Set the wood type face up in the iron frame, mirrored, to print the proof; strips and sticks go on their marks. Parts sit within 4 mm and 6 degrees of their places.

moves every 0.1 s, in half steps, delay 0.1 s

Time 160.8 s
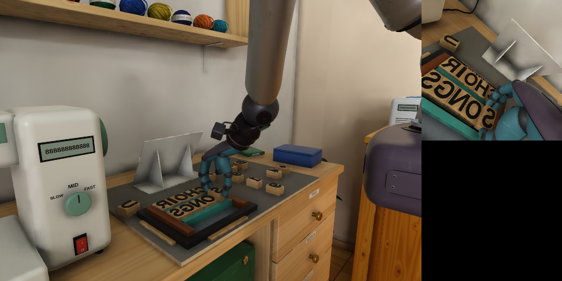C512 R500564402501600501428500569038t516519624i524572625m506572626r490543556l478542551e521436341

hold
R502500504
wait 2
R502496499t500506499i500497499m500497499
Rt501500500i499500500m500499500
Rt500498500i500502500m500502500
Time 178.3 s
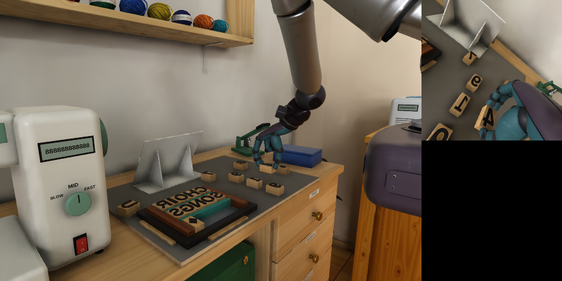C512 R537558436500600500429500570038t515520624i523572625m506572625r491541558l479541552e530436376

R425500391r499501499l500501499e476476399
R425500391
R426500388
R426500388t500512498i500494499r500501499
R427500390e495488382
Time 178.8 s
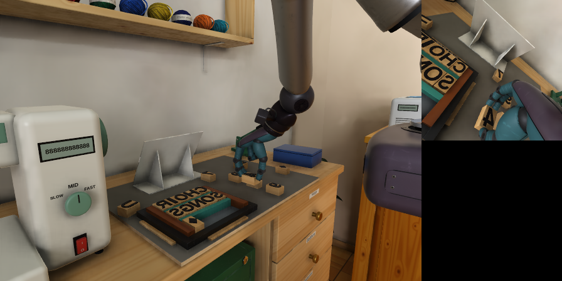C512 R521559412500600500429500570038t515520624i524572625m506572625r490542557l478542551e526432354

R427498390
R425498391
R425498391
R427500392
R429500396
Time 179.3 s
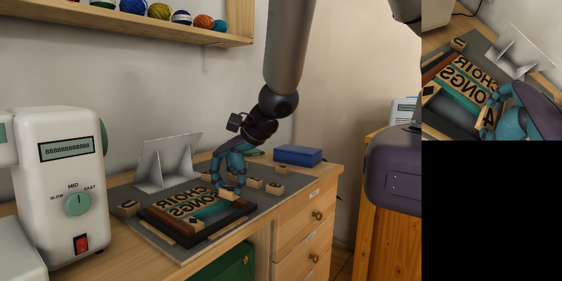C512 R504559389500600500429500570037t515520624i524572625m506572625r490542556l478542551e528430329

R439500409
R452504429
R471506454
R485504476
hold
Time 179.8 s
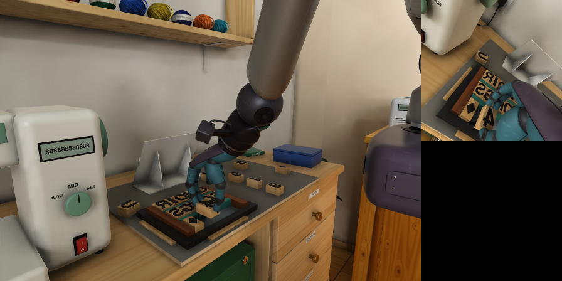C512 R494560374500600500429500570037t515520624i524572625m506572625r490542556l478542551e531432315

hold
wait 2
Rt502511498r500501499
R503498501
R503498503
hold
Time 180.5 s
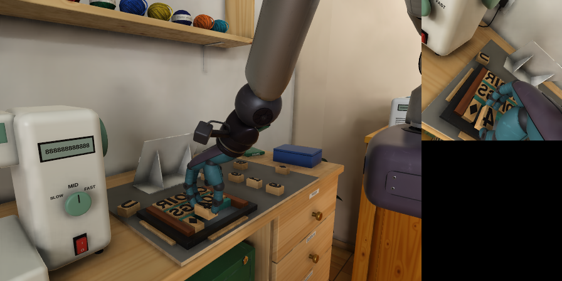C512 R494559374500600500429500570038t515520624i524572625m506572625r490543556l478542551e531432315

hold
hold
R498500505
R493504509
R493514509e482518499
R498520505e478526494
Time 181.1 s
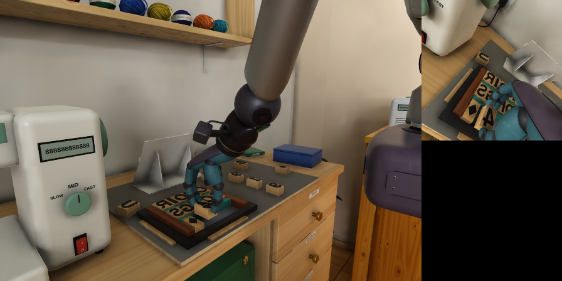C512 R493560375500600500429500570038t515520624i524572625m506572625r490543556l478542551e530433316

R501520502
hold
R500504500
R497500499
R495500498
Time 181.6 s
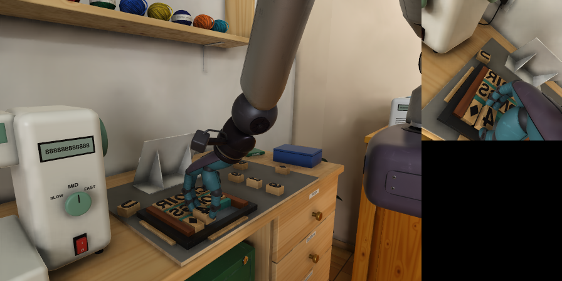C512 R493563376500600500429500570038t515520624i524572625m506572625r490543556l478542551e527436316

R494500496
R497500497
R499502498
R500504500
R501508502
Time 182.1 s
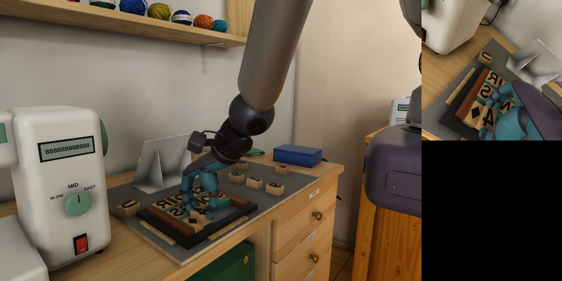C512 R492564375500600500429500570038t515520624i524572625m506572625r490543556l478542551e527436315

R503506501
hold
hold
hold
Rt500506499i500497499m500498499
R503496501t500499500i500499500m500499500
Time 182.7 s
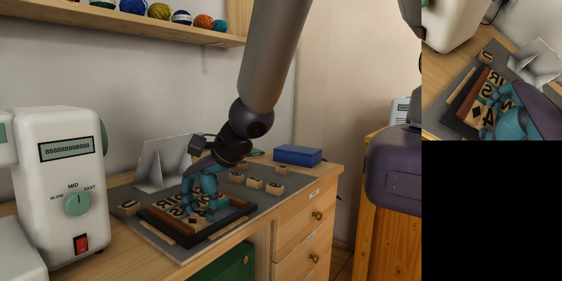C512 R491565375500600500429500570038t515519624i524572625m506572625r490543556l478542551e526437315

Rt500498500i500502500m500502500
Rt500497500i500503500m500503500
Ri500503500m500503500
Rt500499500i500503500r500499501l500499501
Rm500501500r500499502l500499504
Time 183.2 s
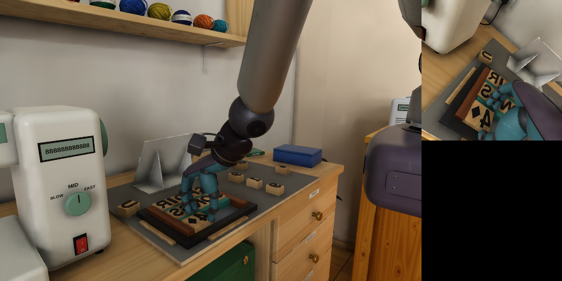C512 R492564375500600500429500570045t515516624i524576625m506576625r490543556l478541551e526437315

Rt500501500r500498506l500499503
R505490507t500497500i499504500m500504500r500499504l501499506
R509474520l501499504
R520468546500502500500r500498503l501499504
R531476578r500498503
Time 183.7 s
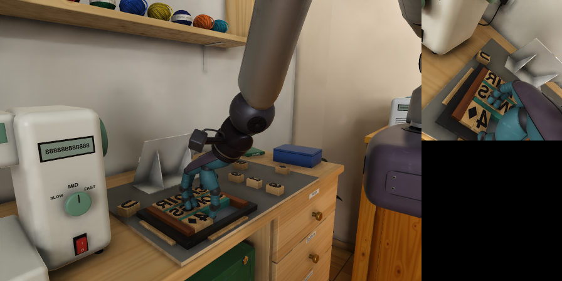C512 R493561378500600500429500570051t515514624i523580625m506580625r490540562l479539558e528434319

R541490604r500499503
R547498619e481496613
R547498624r500501501
R548498623r500501501
R548498623
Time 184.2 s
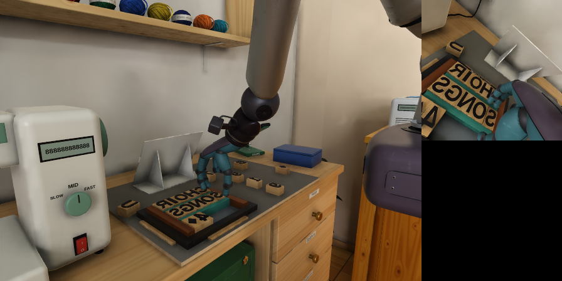C512 R501560403500600500429501571052t515513624i523580625m506580625r490540565l479539560e525432343

R548498623e507506612
R548498623
R548498623
R549498620
R549498618e523516595
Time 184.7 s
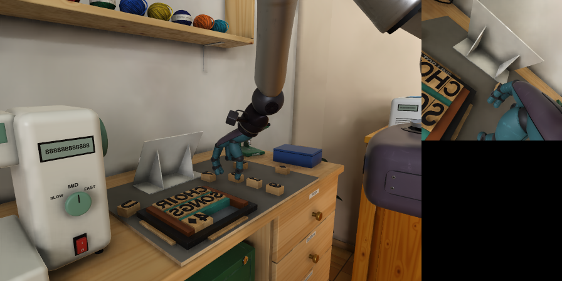C512 R511560429500600499429501570052t515513624i523580625m506580625r490540566l479539560e529433367

R542506602503502501500e516524578
R530518574e502532560
R519522544e495530539
R509514522e493520520
R505506507500500500500e496510506
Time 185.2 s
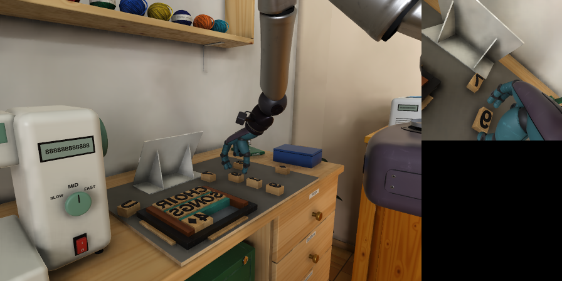C512 R517563445500600500430500571052t515513624i523580625m506580625r490540566l479539560e530438380

hold
hold
hold
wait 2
R500514500
R500528500500498500500
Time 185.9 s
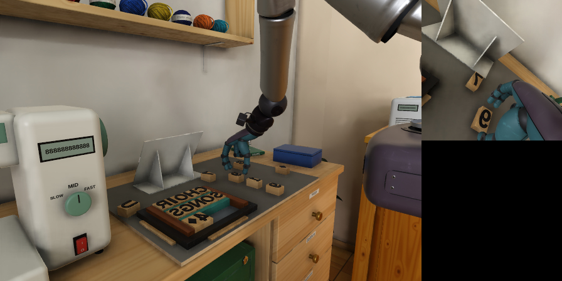C512 R517564445500600500430500571052t515513624i523580625m506580625r490540566l479539560e530439380

R500528500
hold
hold
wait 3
Rt500505500i500495500m500496500
hold
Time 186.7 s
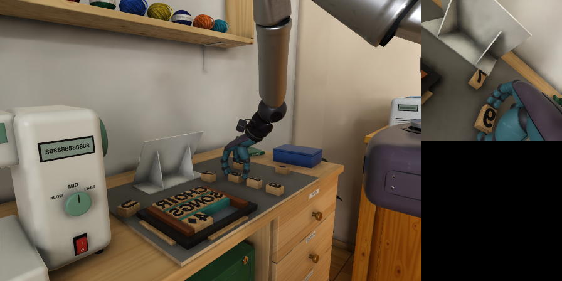C512 R517568445500600500429500570052t515513624i523580625m506580625r490540566l479539560e528442381

Rt500505500i500495500m500495500
Rt500504500i500495500m500496500
Rt500504500i500495500m500496500
Rt500499500i500495500m500496500
Rt500502500i500499500m500499500
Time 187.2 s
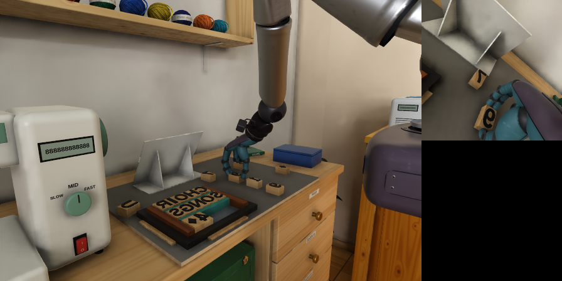C512 R517568445500600500429500570040t515518624i523573626m506573625r490540566l479539560e528442381

Rt500507499i500498499m500499499r500500499l500500499
Rt501513498i500497499m500498499r500500497l500500497
Ri500495499m500496499l501500497
R501486497t501512498i499493499m500494499r500500497
R500464496t501511498r500500497l501501497
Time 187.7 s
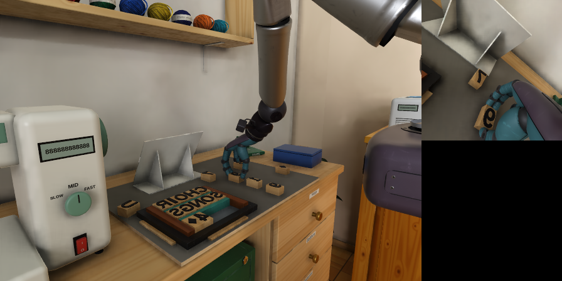C512 R517567445500600500429500570038t515520624i524573625m506573625r490540563l479539557e528442381

R494450476
R485450445r500500497l500500498
R475464413r500501497l500500498e498458425
R470480391
R467494382
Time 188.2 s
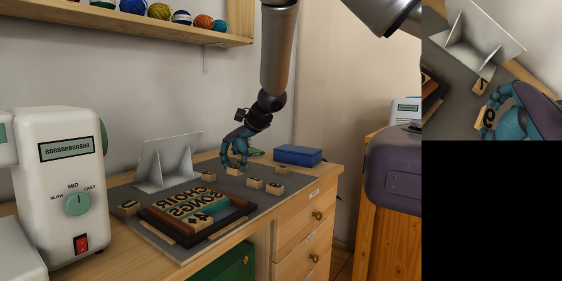C512 R514559435500600500429500570038t515520624i523572625m506573625r491540558l479540553e530432369

R466498380r499501499l500501499
R468500379
R467498377e487494388
R467500377r500501499l500501499
R465500378
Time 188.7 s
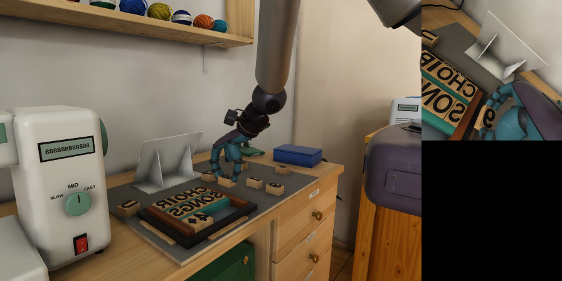C512 R506558409500600500429500570038t515520624i523572625m506573625r490541557l478541552e527430346

R467500382
R469498387
R475500402
R481504421
R487506449
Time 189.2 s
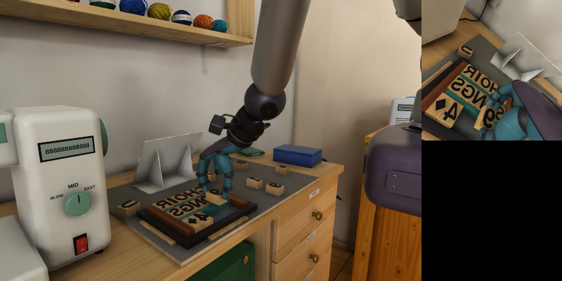C512 R499559385500600500429500570038t515520624i523572625m506573625r490542556l478542551e529430324

R493504475
hold
hold
hold
R500500500
R500504500
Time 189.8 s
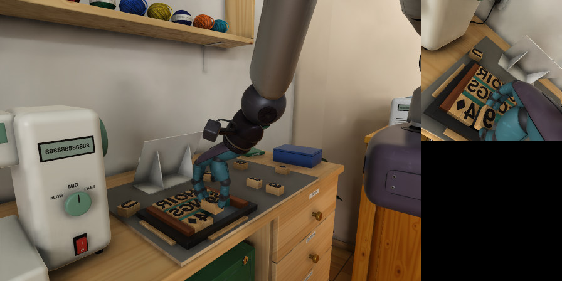C512 R497560380500600500429500570037t515520624i523572625m506573625r490542556l478542551e529431321

R501514502
R503520501
R503520501e482526484
R502512499e488520483
R497504499e494512487
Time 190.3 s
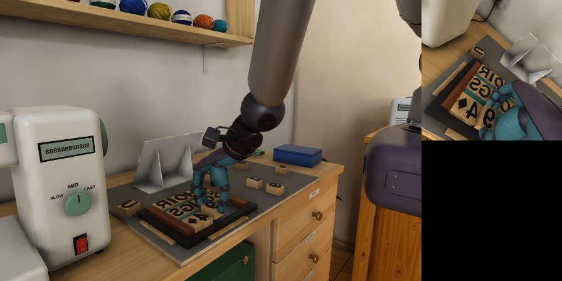C512 R497563380500600500429500570037t515520624i523572625m506573625r490542556l478542551e526435319

R496500500e498504494
R496500500e497502499
R498502501e497502499
R500506500e495506498
R502508499e492510497
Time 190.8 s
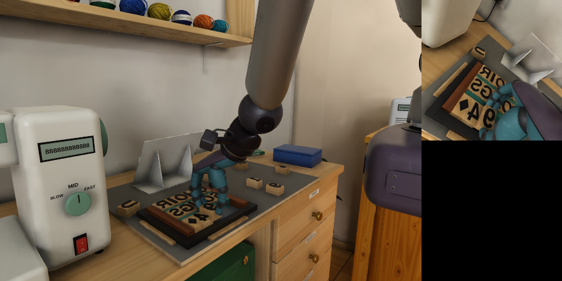C512 R496564380500600500429500570037t515520624i523572625m506572625r490542556l478542551e525436319

R502506499e495508498
Re497504497
hold
hold
Rt501509499i500495499m500496499r500501500
R502498499t500503500i500498500m500499500
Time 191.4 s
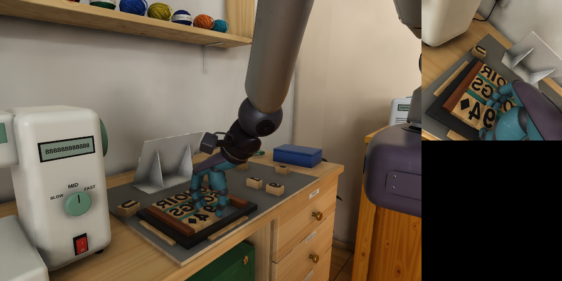C512 R496565380500600500429500570038t515520624i523572625m506572625r490542556l478542551e525437318

Rt500499500i500501500m500501500r500499500
Rt500497500i500503500m500503500r500499500
R503498501i500503500m500503500
hold
R503498501i500502500r500499502l501498502
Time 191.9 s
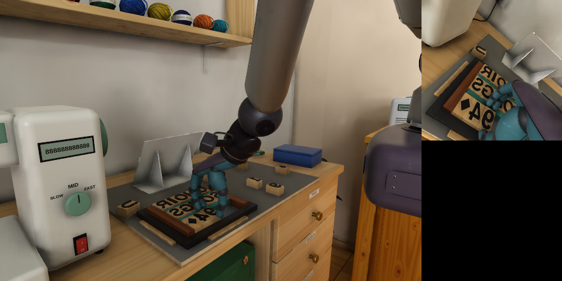C512 R496565380500600500429500570044t515517624i523575626m506576625r490542556l478542551e525437319

Rm500501500r500499506l500498505
R509490505t500497500i500504500m500504500l500499504
R519474514m500504500l500500503
R538468532r500500502
R562476554r500500502l500500502
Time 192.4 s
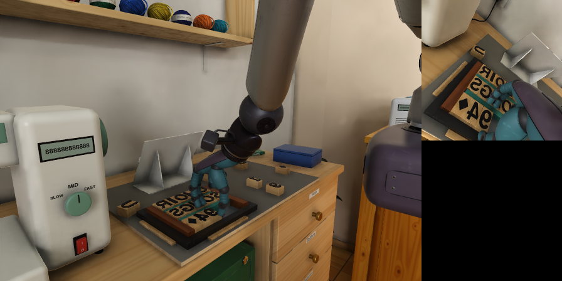C512 R498562381500600500429500570050t515514624i523579626m506580625r490541562l478540556e527434321

R584490573r500500502
R594498582r500500502l500500502
R597500584r500500502
R597498584l501500501e486508604
R599498584l501499501e489514607
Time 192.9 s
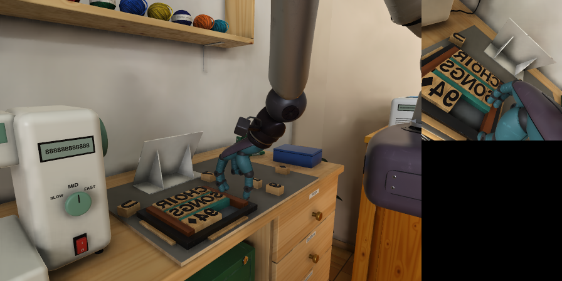C512 R515560397500600500429500570051t515513624i523580626m506580625r490540565l478540559e524432341

R599498584e495518609
R598500582e501520613
R594500582e509522612
R582506569e508528599
R561518550
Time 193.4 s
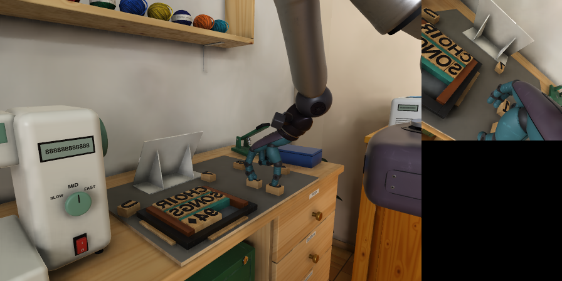C512 R536560415500600500429500570051t515513624i523580626m506580625r490540566l479539560e524436365

R537524530
hold
hold
R503500501
hold
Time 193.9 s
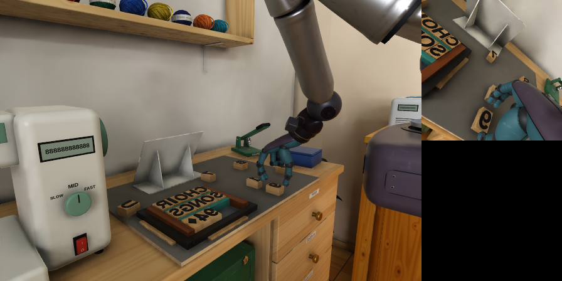C512 R542564420500600500429500570051t515513624i523580626m506580625r490540566l479539560e524441372

hold
R502516499
R504528498
R504528500
hold
hold
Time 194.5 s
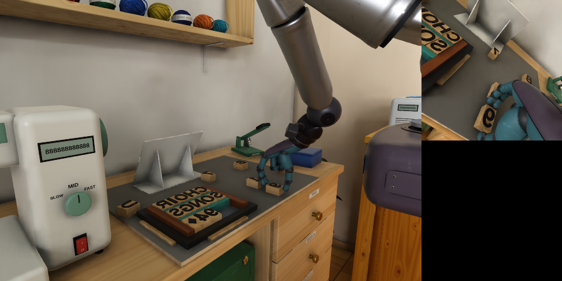C512 R542568420500600500429500570051t515513624i523580626m506580625r490540566l479539560e522445374

hold
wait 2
Rt500505500i500495500m500495500
hold
Rt500505500i500495500m500495500
Rt500504500i500494500m500495500
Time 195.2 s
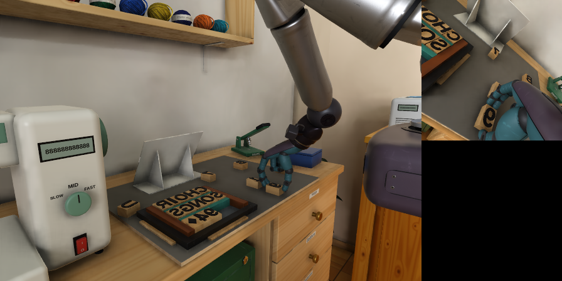C512 R542568420500600500429500570042t515518624i523575626m506575625r490540566l479539560e522445374

Rt500504500i500494500m500495500
Rt500499500i500499500m500498500
Rt500505499i500499499m500499499
Rt501510498i500497499m500497499r500500498l500501498
R502496499t501513498i499495499m500496499r500500497l501500497
R499476498i499494499m500495498l501500497
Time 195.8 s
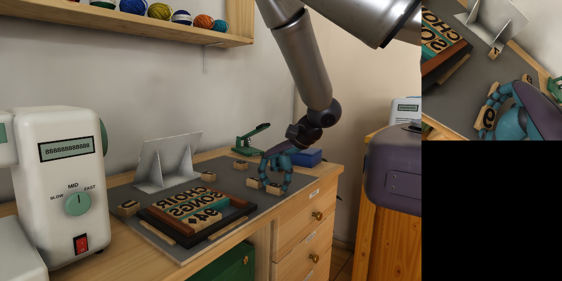C512 R542568420500600500429500570038t515520624i524573625m506573625r490540565l479539558e522445374

R493456494i499493499m500494498r500500497l501500497
R471448482r500500497e522440440
R445454467l500500498e517442419
R417472453t501512498r500500497l500500498e506456404
R403486442e501470402
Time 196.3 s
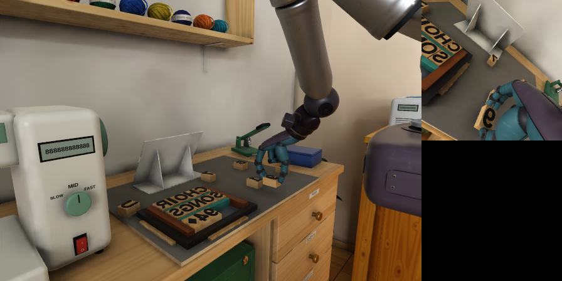C512 R536560417500600500429500570038t515520624i523572625m507573625r491540560l479539554e525434362

R402494433r499501497l500501498e499480400
R405496426e501486402
R412498418e505490400
R420500410r500501499l500501499e509494398
R430498408e514498400
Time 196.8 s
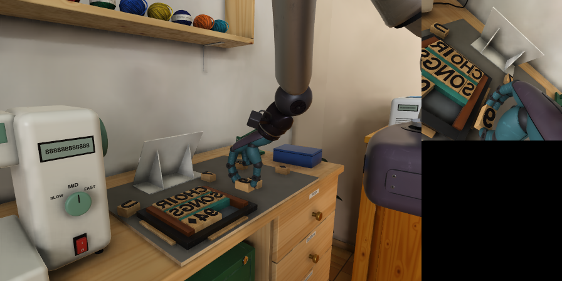C512 R515559402500600500429500570038t515520624i523572625m507573625r490541557l479540552e526431340

R439498413
R452502429r500501499l500501499
R466506447
R483506470
hold
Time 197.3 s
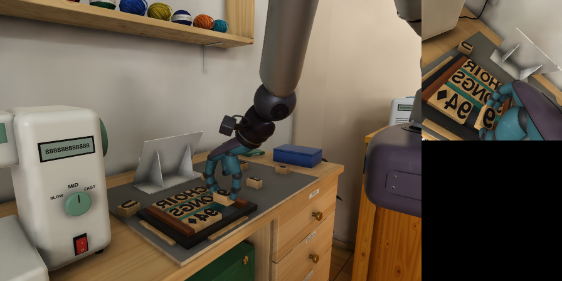C512 R503559386500600500429500570038t515520624i523572625m507573625r490542556l478542551e528431325

R500500496499500503500
R502498499
hold
hold
R500502500501500497500
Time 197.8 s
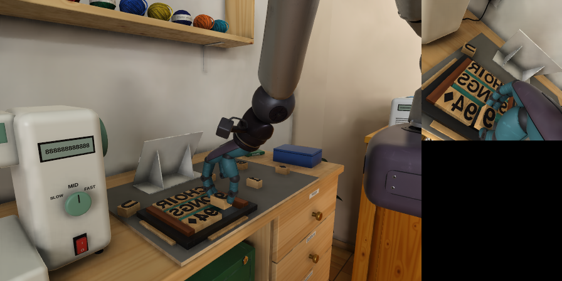C512 R503559385499600500429500570038t515520624i523572625m507573625r490542556l478542551e528432325

R498506501
R498514501
R501520502
R503518501
R503512501
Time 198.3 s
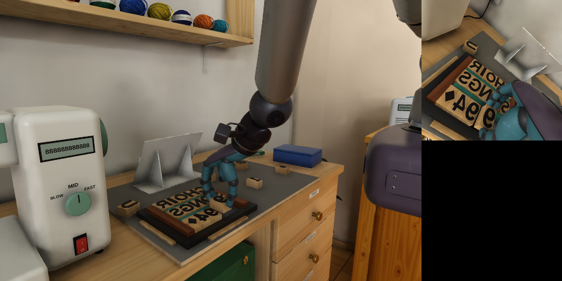C512 R502563385501600500429500570038t515520624i523572625m507573625r490542556l478542551e525435324

R500506500
R496502500
hold
R497500499
R502504499
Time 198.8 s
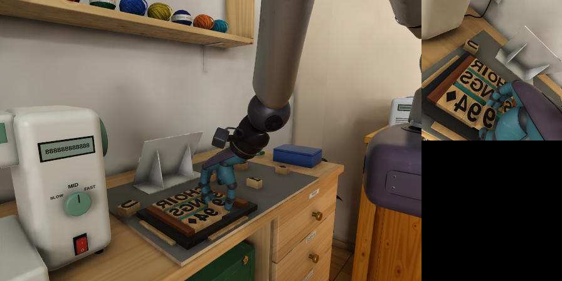C512 R501564385501600500429500570038t515520624i523572625m507572625r490542556l478542551e524436324

R502506499
R502506499
hold
hold
hold
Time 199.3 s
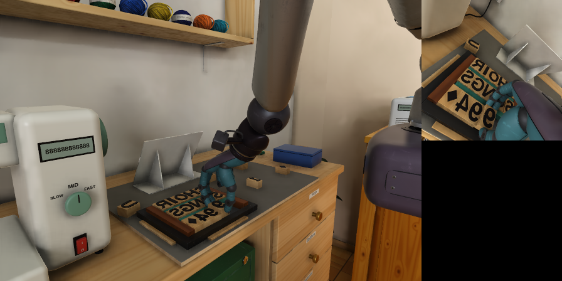C512 R501565385501600500429500570038t515520624i523572625m507572625r490542556l478542551e523437324

R503498501t500509498i500495499m499496499r500501500
R503496501t500503500i500498500m500499500r500501500
Rt500499500i500501500m500501500r500499500
Rt500497500i500503500m500503500r500499500
Ri500503500m500503500
hold
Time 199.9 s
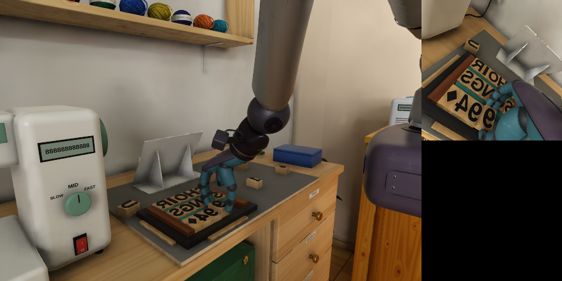C512 R501564385501600500429500570044t515517624i524575626m506576625r490542556l478542551e523437324

Ri500502500r500499502l500499501
Rm500501500r500499506l501498505
R508490508t500497500i500504500m500504500r500499505l500498504
R516474522i500504500m500504500l501499505
R531468548r500500502l500499504
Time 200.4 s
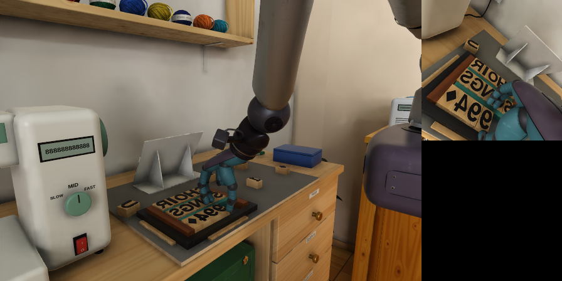C512 R502563386501600500429500570050t515514624i524579626m507579625r490541561l478540555e524435325

R547476578l501499504e505478576
R561490602r500500502l500500502e491494602
R569496614r500500502l500500501e489504616
R573498619r500500502e495508624
R574498621r500500502e504510625
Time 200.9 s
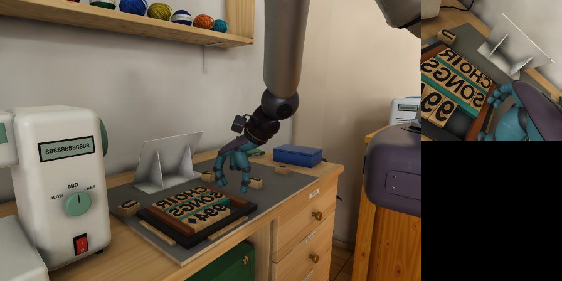C512 R514560407501600500429500570052t515514624i524580626m507580625r490541564l478539559e524433346

R573500619e508514621
R571498615501500502500e514516614
R562506599e512524599
R548518575e503534577
R531524546e494534553
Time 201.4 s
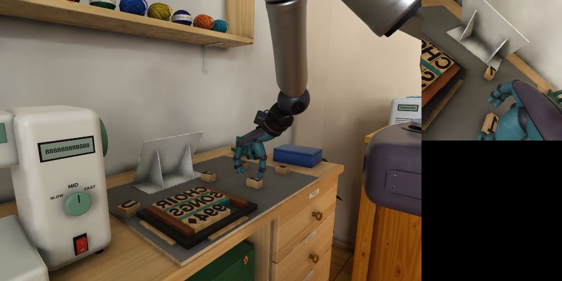C512 R527561430500600500429500570052t515514624i524580626m507580625r490541566l478539559e526437370

R516516522e494524527
Re496510511
hold
hold
hold
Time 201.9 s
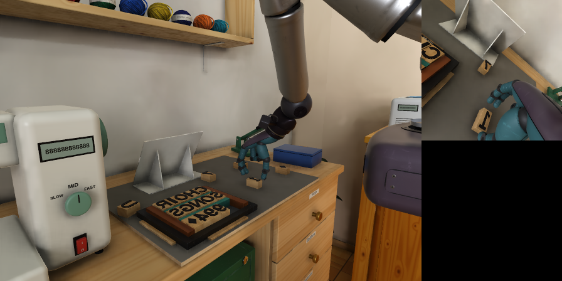C512 R529563433500600500429500570052t515514624i524580626m507580625r490541566l478539559e525440373

hold
hold
R502516499
R504528500
R504528500498500501500
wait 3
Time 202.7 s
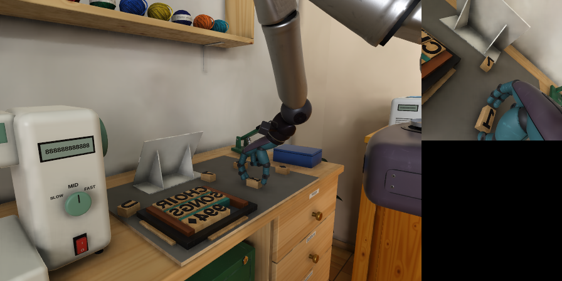C512 R529568433500600500429500570052t515514624i524580626m507580625r490541566l478539559e523443376

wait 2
Rt500505500i500495500m500495500
hold
Rt500505500i500495500m500495500
Rt500504500i500494500m500495500
Rt500504500i500494500m500495500
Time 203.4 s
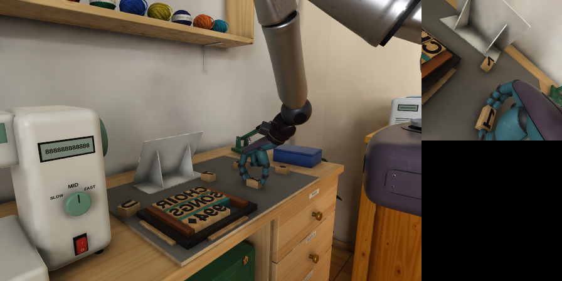C512 R529568433500600500429500570041t515518624i524575626m506575625r490541566l478539559e523443376

Rt500499500i500499500m499500500
Rt501505499i500499499m500499499
Rt501510499i499497499m500497499r500500497l501501498
R502496499t501512498i499495499m500495499
R500474496i499494499r500500497l501501497
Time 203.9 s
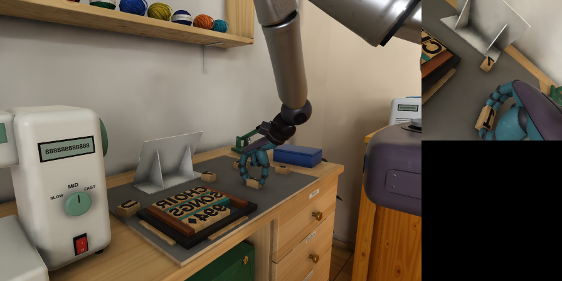C512 R529568432500600500429500570038t515520624i523573625m506573625r490541563l479540558e523443375

R497452488t500511498i500493499m500493498r500500497
R481446460l500500498e520444441
R465456428r499500497l500500498e510450417
R449474402e498464399
R443488387r500501497l500501498
